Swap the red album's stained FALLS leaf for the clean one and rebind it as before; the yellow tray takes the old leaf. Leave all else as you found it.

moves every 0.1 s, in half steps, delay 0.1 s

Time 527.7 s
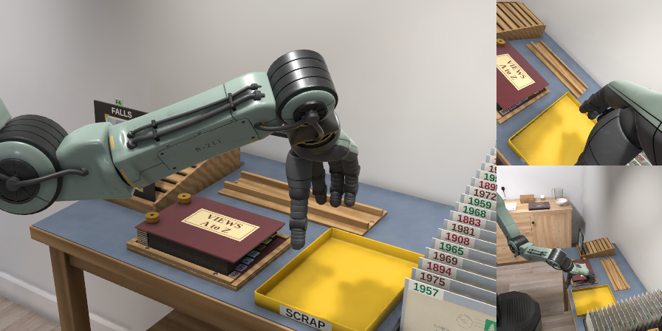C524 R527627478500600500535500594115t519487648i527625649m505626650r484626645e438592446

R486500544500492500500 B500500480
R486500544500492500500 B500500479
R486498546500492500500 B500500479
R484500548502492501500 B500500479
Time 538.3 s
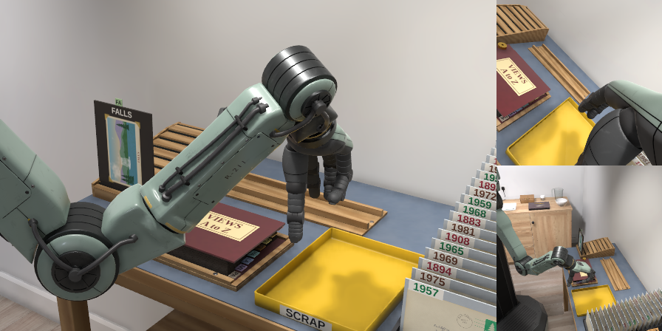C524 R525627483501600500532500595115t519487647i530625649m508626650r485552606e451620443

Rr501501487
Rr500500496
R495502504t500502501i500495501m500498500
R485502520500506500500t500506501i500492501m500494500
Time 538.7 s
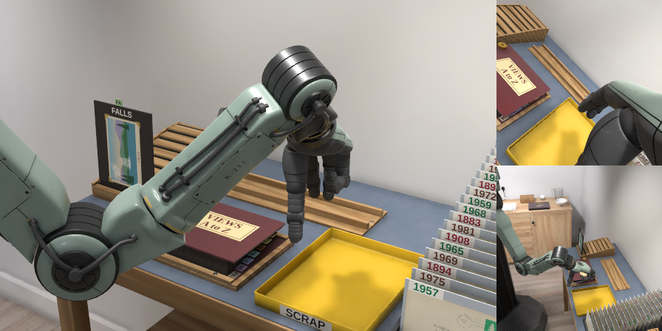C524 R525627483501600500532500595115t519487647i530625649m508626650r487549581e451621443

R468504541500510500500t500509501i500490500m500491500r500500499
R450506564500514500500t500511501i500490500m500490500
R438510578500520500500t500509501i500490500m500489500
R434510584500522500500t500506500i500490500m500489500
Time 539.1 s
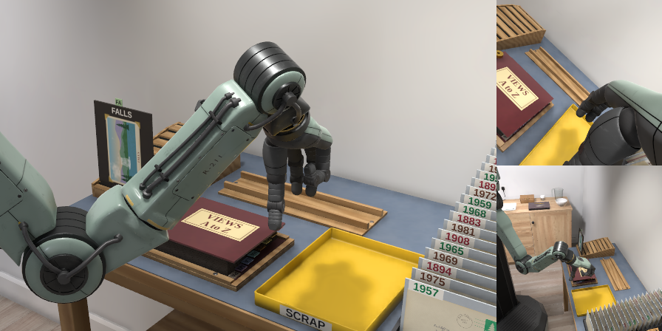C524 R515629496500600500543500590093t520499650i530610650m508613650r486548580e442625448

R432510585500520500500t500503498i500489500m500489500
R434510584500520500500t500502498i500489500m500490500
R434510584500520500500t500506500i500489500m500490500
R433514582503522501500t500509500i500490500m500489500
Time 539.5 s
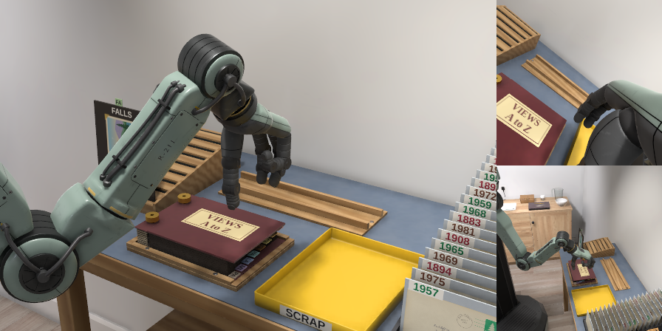C524 R502631512500600499555500583077t520503649i530597650m508601650r486548580e433629454

R433518582503522501500t500511500i500490500m500489500
R435524581500520500500t500511500i500495500m500489500
R435530581500516500500t500511500i500495500m500495500
R436538578500512500500t500511500m500495500
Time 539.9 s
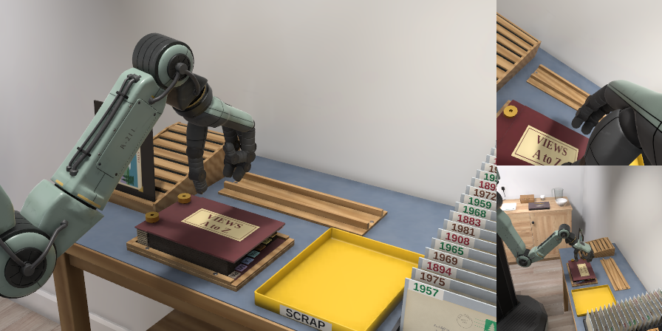C524 R486636533500600499569500572050t520518649i530586650m508587650r486548580e420631460

R439540575502508499500t500511500
R446542570503508501500t500504499i500496499m500495499r500500499
R452540560501508502500t500499500i501499500m500499500r501500500
R463532545500506500500t500501500r500500501
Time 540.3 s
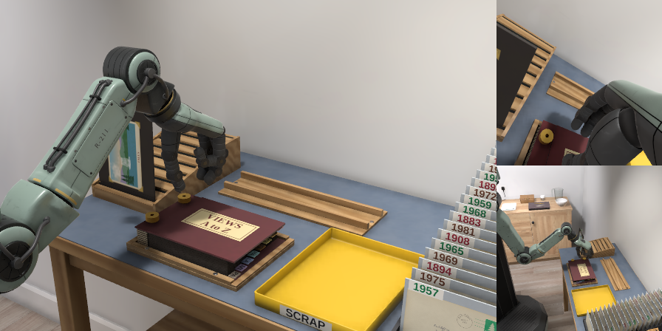C524 R475644547500600500573501568037t520526648i530583650m508583649r486549579e415632463

R474522531t500507499i500498499m500498499r500500499
R487512515t500501500i500501500m500501500r499500500
Rt500501500
Rr500500501
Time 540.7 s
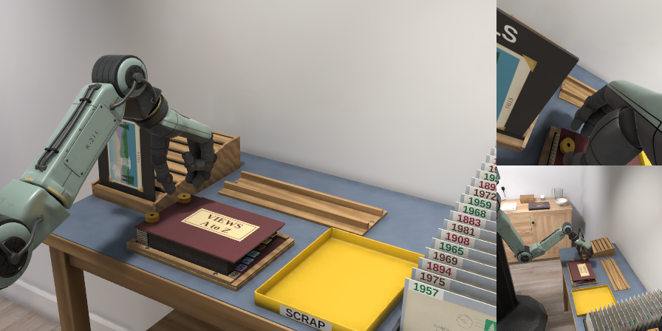C524 R470648553500600499575500567035t520529648i531583650m508583649r486548579e412632465

hold
R500504500
R500516500502502499500
R500526500
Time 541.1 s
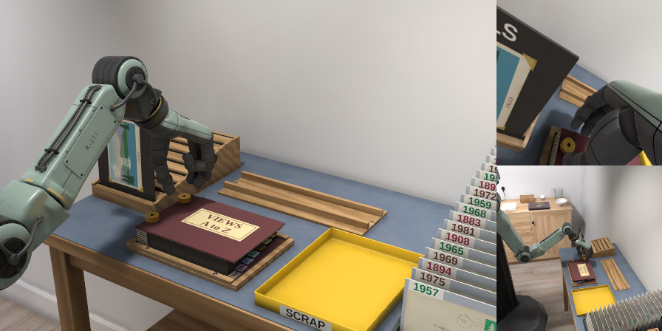C524 R470649553500600500575500567036t520528648i531584650m508584650r486548580e412632464

R500530500
R500526500
R500514500
hold
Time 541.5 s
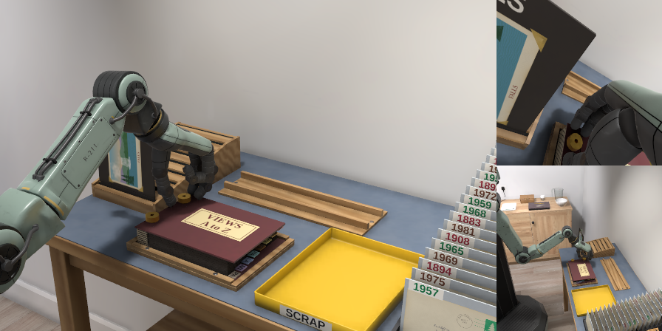C524 R470655553500600500575500566036t520528648i531584650m508584649r486548580e411633462

hold
R500500500t500502500i500497500m500498500
R500498500t500506500i500494500m500495500
Rt500509500i500491500m500491500
Rt500510500i500490500m500490500
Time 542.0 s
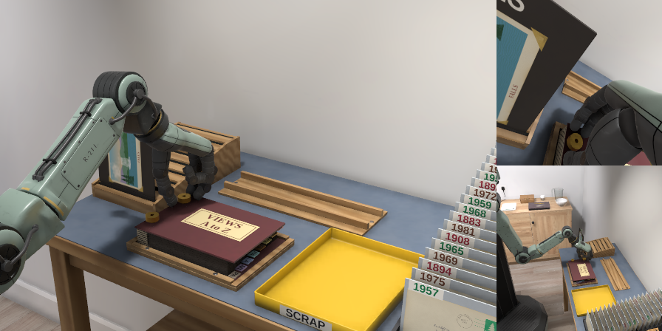C524 R470654553500600500575500566029t520532648i531580650m508580650r486549580e411633462

R500500500t500510500i500495500m500490500
R500500500500496500500t500503500i500494500m500501500
R500502500500476500500t501510497i499494498m500495498r500500498
R500502500500454500500t502523491i497488495m499489494r500500496
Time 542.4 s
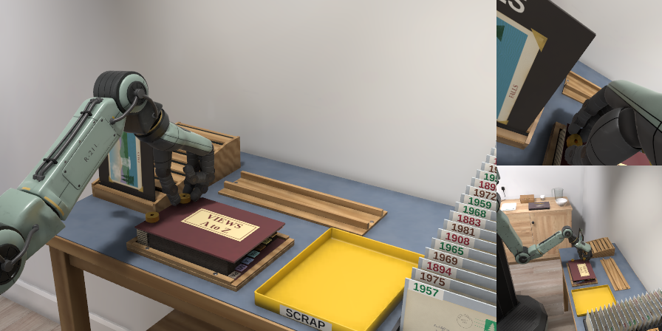C524 R470654553500600500573500569017t520538649i532573651m508575650r486548580e411633462

R501502497500440500500t503528488i497486494m499486493
R502500499501432502500t501525490m499488494r500500496
R502500499501428502500t497521492i498486495m500490496r500500497
R504498498500426500500t496523491i497485495m500489496r500500497
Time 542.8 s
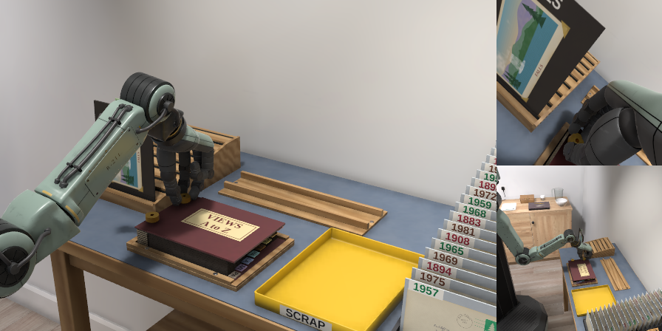C524 R470655552500600500534500594012t525541648i531572650m507572649r486549575e415633461

R504498500500426500500t495527488i497485494m500487494r500501497
R503498501501428502500t494529488i497484494m500486494r500501497
R500498500501446502500t494526489i497484494m501490495r500501497
R500498500500474500500t493526489i497483494r500501497
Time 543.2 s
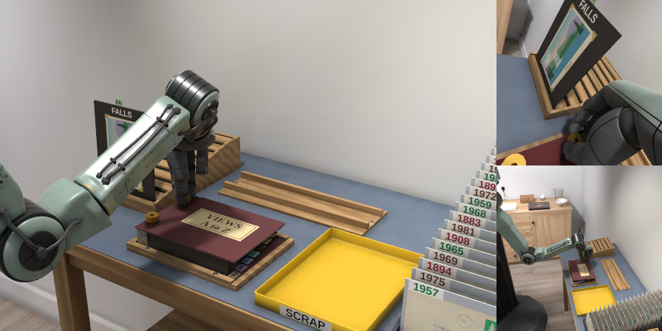C524 R471655552500600501481499598011t526542648i531573650m506570648r486550571e424629465

Rt493528488i497482493m501490495r500501497
Rr500501498
Rt493528488r500501499
R500498500t496515495i498491497m500494497
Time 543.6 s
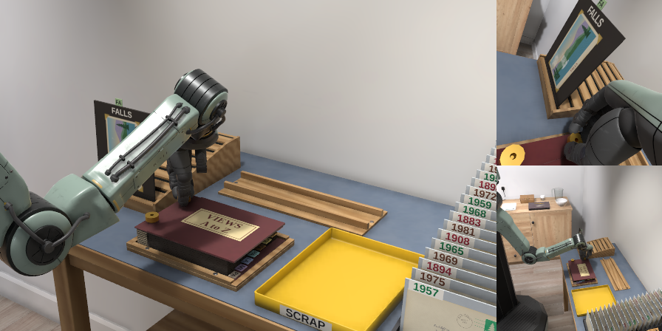C524 R471655552500600500475500597012t524541648i531573650m507571649r486551568e427627467

R500496500t501500500i499500500m500499500r500499501
Rt501499500i500501500m500499500r500499501
Rm500500499
R500498500500518500500t500500499i500500499m500500499
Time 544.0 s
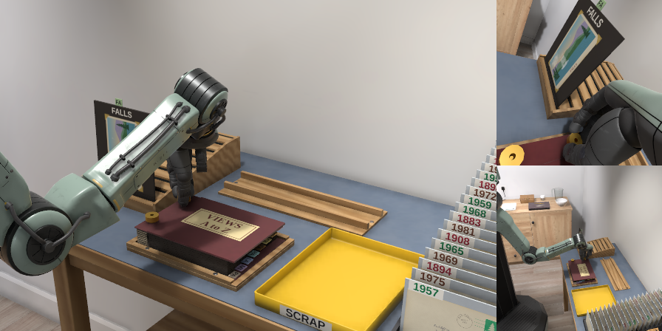C524 R471654552500600500475500597016t525539648i531575650m507572649r486550569e427627467

R497498499500550500500i500501500m500501500
R497498499500572500500t500496500i500505500m500505500
R497500499500576500500t497491501i499509500m500510501r500499505
R498500501500572500500t496490501i499508500m501510501r500499506
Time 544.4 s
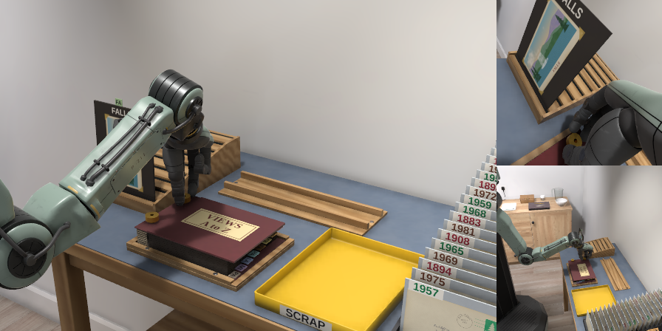C524 R471654552499600500522500598026t524535648i531580650m507578649r486550570e418632462

R498500501499570498500t496494501i500504500m501506501r500499507
R498500501499572498500r500499506
R498500501501570497500i500499500
R484502488499550498500i500499500r500500503
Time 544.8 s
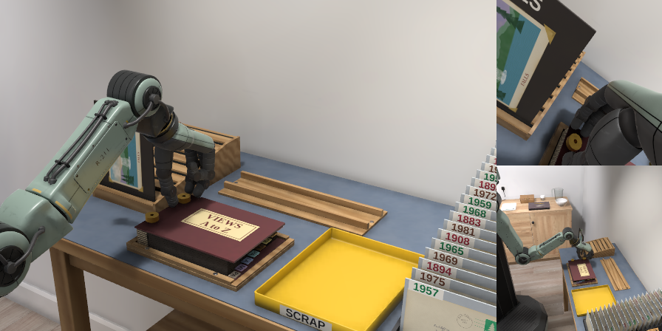C524 R470654553499600501564500577037t520528649i531585650m508584650r487548578e413633461

R465502470
R450500491500504500500
R445502533t499500500
R490504552i499494499m501487497
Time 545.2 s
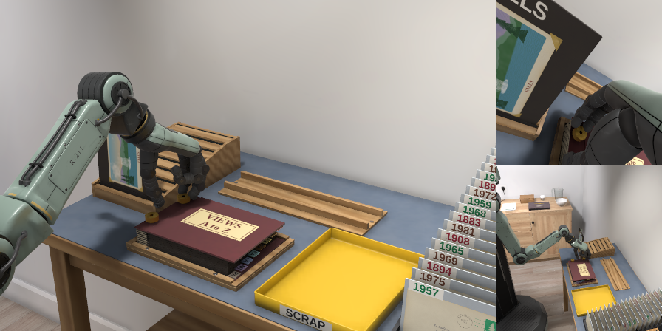C524 R464653551501600501576498565044t520528649i531586650m506597652r486549580e408634458

R568506544i500499500m501483497
R603502505m500494499
R582500457m500501500
R508498440
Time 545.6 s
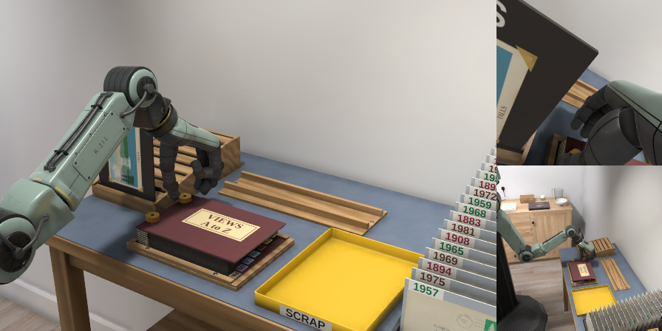C524 R476654555499600500575501566046t527518650i531583650m508581649r486549580e414632465

R429498453t491513498
R398502497t498504499
R418504543t500501499
R486508557t501499500i499491498
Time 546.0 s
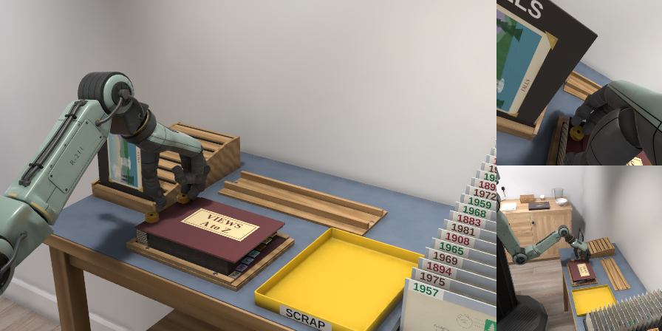C524 R465653551502600502576498565042t518529648i531587651m506593651r486549580e408634458

R570514543i499498499m501489499
R603502505m500497500
R580498458
R508498440m500501500
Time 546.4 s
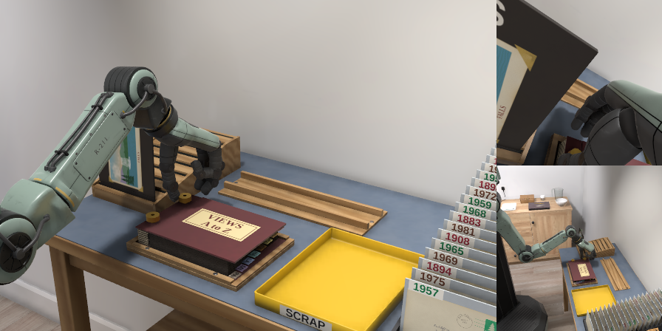C524 R475654557499600500575501566044t528520650i530583649m508583650r486549580e414631466

R430500454t492513498
R398502497t498504499
R417502541t500501500i500498500
R485506555i500492500
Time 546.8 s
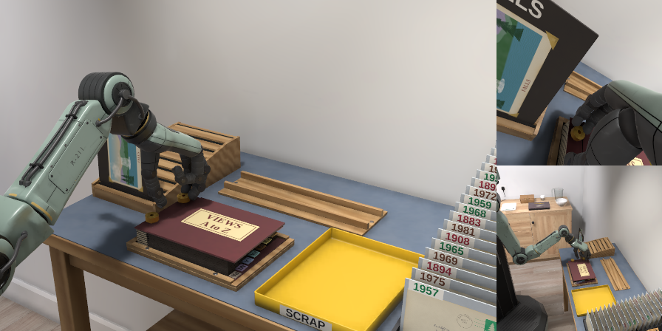C524 R465653551501600502576498565043t519529648i531587650m506596652r486549580e408634458

R570508543i500498500m501485497
R605500504m500495499
R582498457m500499500
R509498441i500501500m500501500
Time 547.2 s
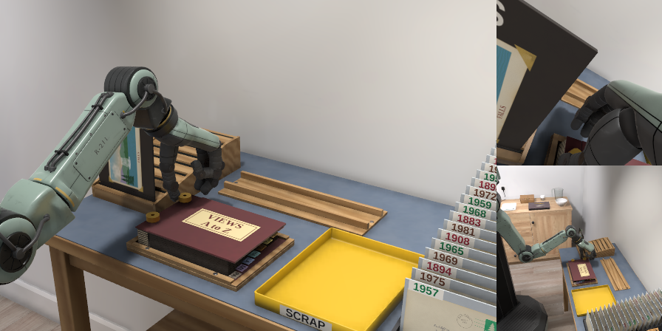C524 R475654557499600500575501566043t529520650i530583650m508582649r486549580e414631466

R430498454t490513498
R397502495t498504499m500501500
R417502541
R486506557t501499501i499491499
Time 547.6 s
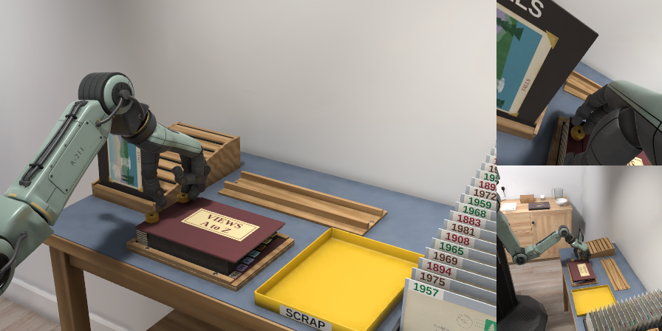C524 R465653551501600502576498565043t518530648i531588650m506596652r486549580e408635458

R570506543m501484498
R603498505i500499500m500495499
R582498457m500499500
R509500441t495504499i500501500m500502500
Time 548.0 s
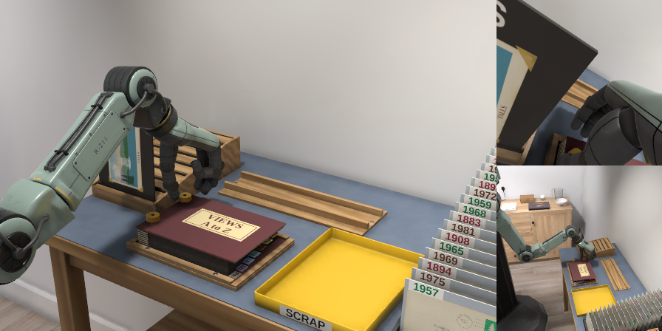C524 R476654554499600500575501566045t526518650i531583650m508582649r486549580e414632465

R430500454t492512498
R400502496t498504499
R420500542t500501500
R486504557i499490499m501492499
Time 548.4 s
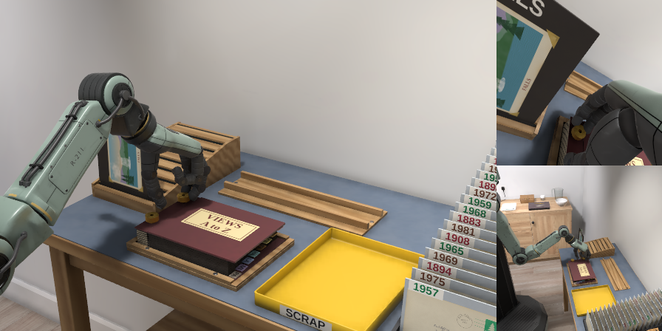C524 R463654553501600501576499565043t519529648i531586650m507597652r486549580e407634460

R571504543i500497500m501484497
R604498502i500499500m500495499
R582498457i500501500m500499500
R510498443m500502500
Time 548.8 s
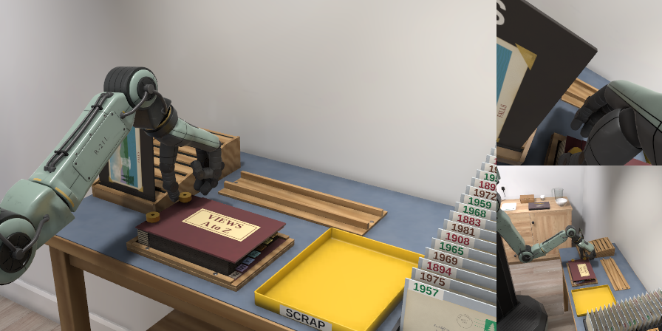C524 R476654554499600500575501566045t526519650i531583650m508582649r486549580e414632465

R429498457t492512498
R398500497t498504499m500501500
R419502540t500501500
R488504556t501499501i499491499
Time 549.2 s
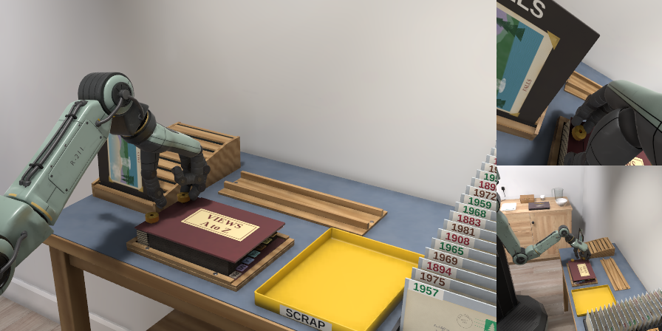C524 R462654553501600501576499565042t518530648i531585650m507597652r486549580e407634460

R571504543t501499500i500498500m501484497
R604498502m500495499
R583498459i500501500m500499500
R524498456m500502501
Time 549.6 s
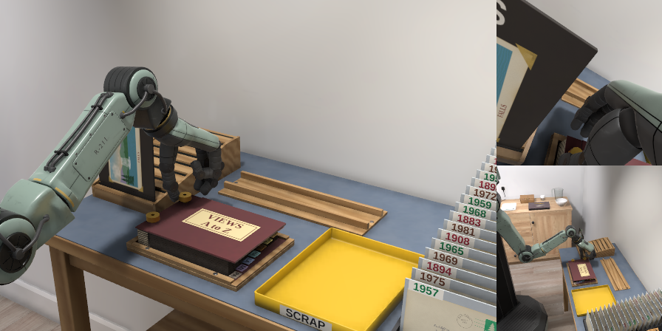C524 R475654556499600500575501566043t528520650i531583650m508582649r486549580e413631466

R465498485t492512499
R449502503m500501500
R474500505t500501500
Rt501499500
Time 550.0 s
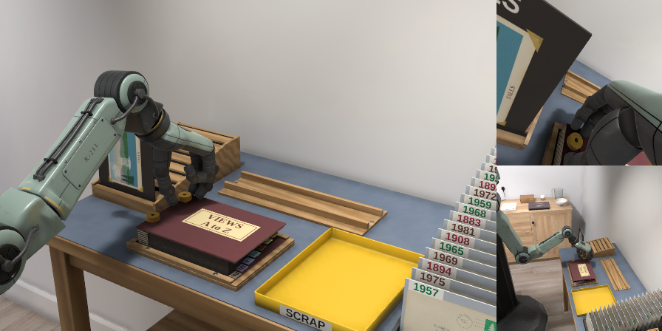C524 R470654553500600501575499566035t518530649i531584650m508584650r486549580e411633462

hold
hold
hold
R479500483
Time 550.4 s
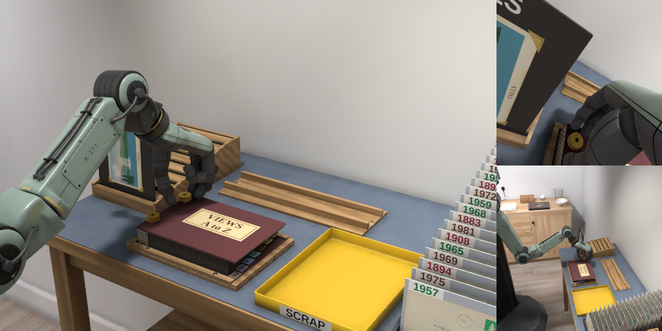C524 R470654552500600501575500566036t519529649i531584650m508584650r486549580e411633462

R461500471
R449500503
R452502541i499494499
R515502553m501485497
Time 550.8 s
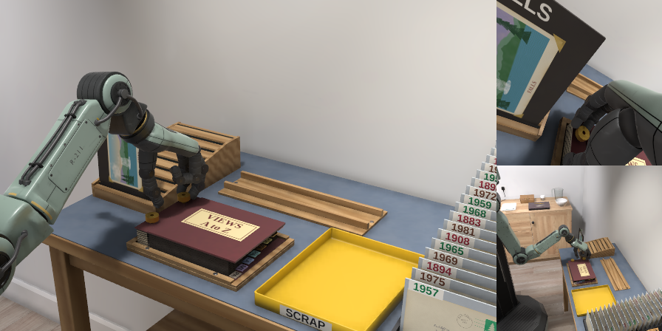C524 R463654552500600501575499566044t519529649i531585650m508597652r486549580e408634459

R588502535i500499500m500485497
R603500491m500497499
R565498449m500502500
R487498440t491508499m500503501
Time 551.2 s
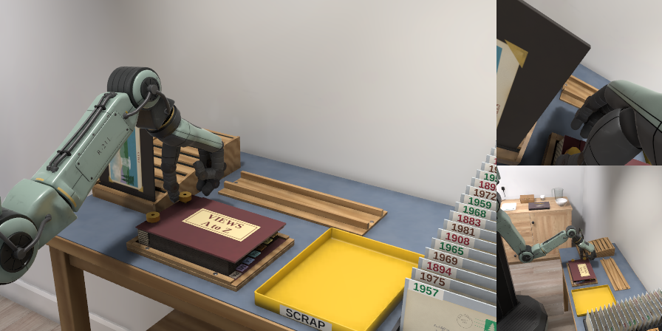C524 R476654555499600500575501566045t528518650i531583650m508581649r486549580e414631466

R415498465t494511499
R401500513t499503500
R436502548t501500500
R511504554i499494499m501488497
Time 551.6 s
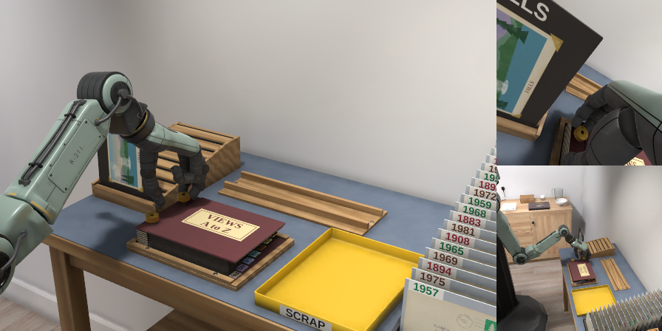C524 R464654552501600501576499565042t518530649i531586650m507597653r486549580e408634459

R587502534i500499500m500488497
R603498490m500498499
R566498451m500501500
R486498443t491508499
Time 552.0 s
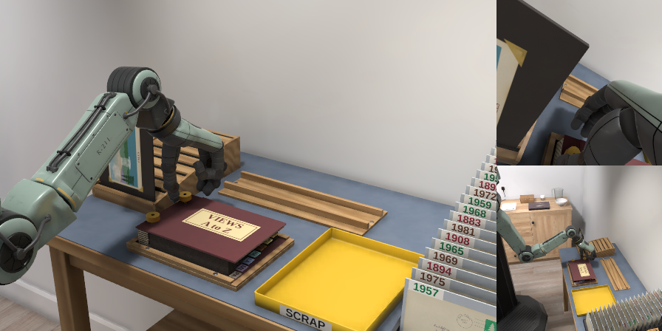C524 R476654555499600500575501566046t527518650i531583650m508582649r486549580e414631466

R413498466t494511499
R402500511t499503500
R438502547t501500500
R512506556i499494499m502488498
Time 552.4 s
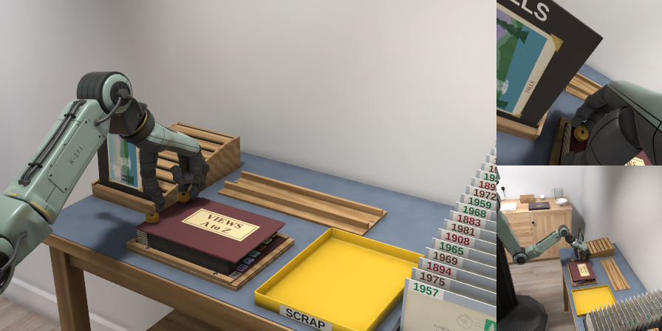C524 R464653552501600501576499565042t518530649i531586651m507597652r486549580e408634459

R590502535i500499500m501487498
R603498490m500497500
R567498453m500501500
R507498462t493509499
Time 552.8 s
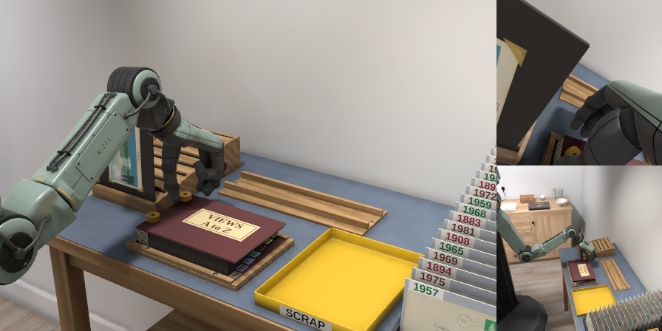C524 R477654553499600500575501566042t521521650i531583650m508582650r486549580e414632464

R454498494t497509499
R453500508t499502499
R482500504
Rt501499500
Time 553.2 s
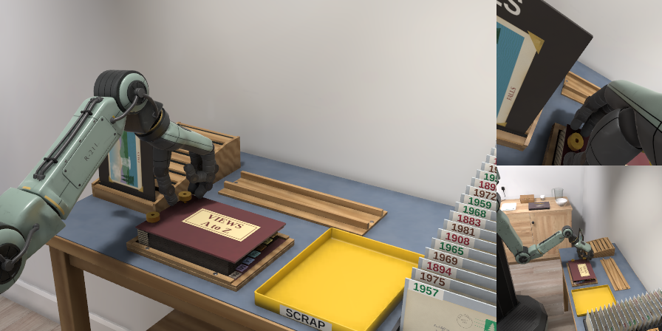C524 R470654553500600501575499566035t519529648i531583650m508584650r486549580e411633462

hold
hold
hold
R499500503
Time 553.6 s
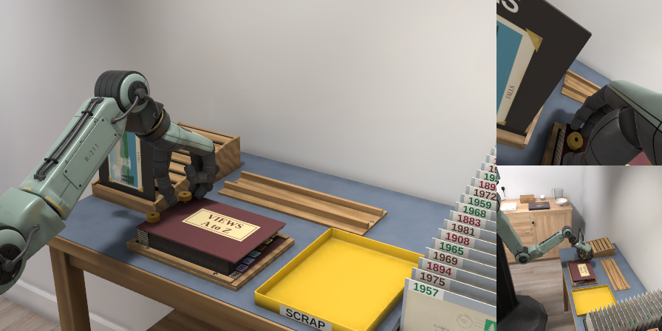C524 R471654552500600501575500566036t520528648i531583650m508584650r486549580e411633462

hold
R500500500
hold
hold
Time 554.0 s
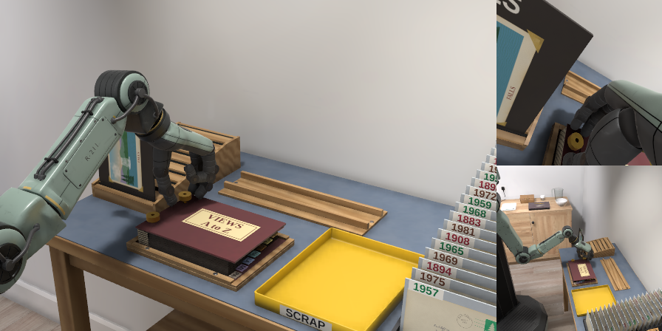C524 R471654553500600501575500566036t520528649i531583650m508584650r486549580e411633462

R498498501t500503500i500495499m500497500
Rt500507500i500492499m500493500
Rt500509500i500492500m500491500
Rt500509500i500496500m500495500
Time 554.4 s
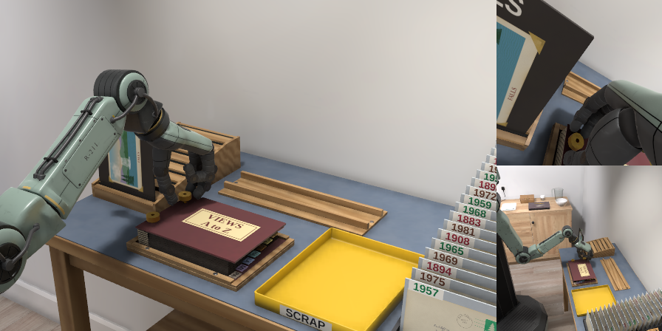C524 R470654553500600501575500566026t520533649i531577650m508579650r486549580e411633462

Rt500503500i500496500m500495500
Rt500499500i500499500m500499500
Rt500504499i499497500m500497499r500500499
R500500500t501511497i499496499m500496498r500500496
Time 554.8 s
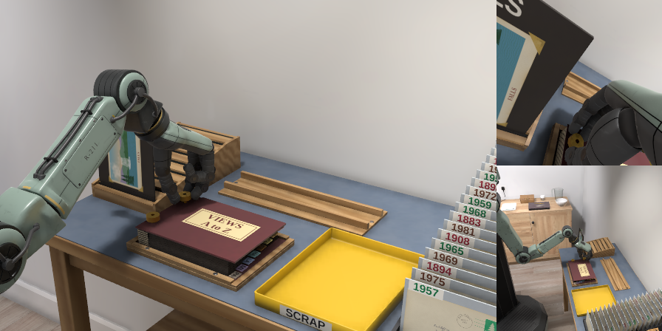C524 R471654553500600501575500566019t520537649i531574650m508575650r486549580e411633462

R500496500t501514496i499493498m500494497
R500492500r500500496
R500488500t501513496i499492497m499492497r500500497
R500488500r500500497
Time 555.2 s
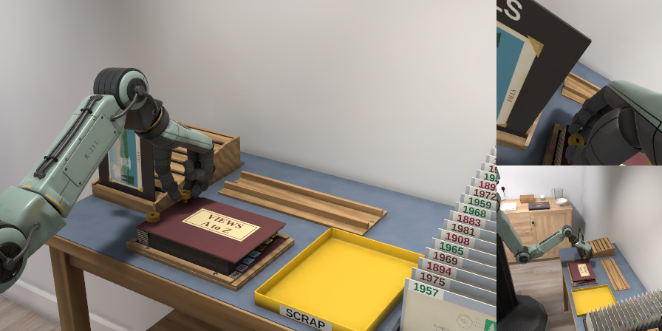C524 R470653553500600501575500566015t520540648i531573650m508574649r487549575e411633462

R500490500r500501497
Rt500513496i499494498m500493498r500501497
hold
Rr500501497
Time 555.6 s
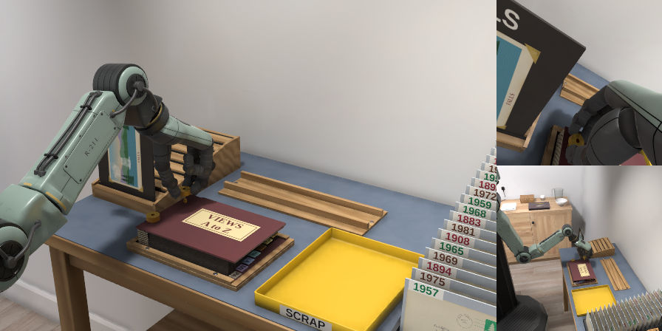C524 R470651553500600501575500566014t520540648i531572649m508573650r486550571e412633463

hold
hold
R502500499r500501498
hold
hold
